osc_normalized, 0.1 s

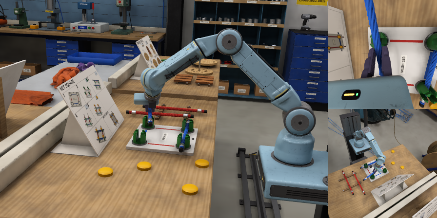R 660 -81 111, 11 -53 -84, -98 -20 0, 15. Camera 388 1427 616, 14 -94 -31, -99 -16 4

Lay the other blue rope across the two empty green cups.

[0.019, 0.094, -0.018, 0.003, 0.001, -0.089, 0.77]
